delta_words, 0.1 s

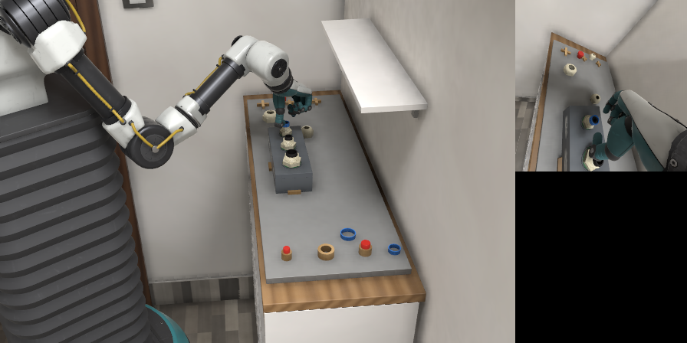R 52 692 1297, 3 100 -4, 51 2 86, 25, tips 17 19 107, 16 75 107, 6 43 74, -10 40 66, -21 39 59. Base. Camera 796, -2 54 84, 100 3 0

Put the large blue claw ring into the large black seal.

R left 2 up 1 away 4 tipaway 0 open 1t500499501i500500500m500500500r500500500l499500500 B500500500
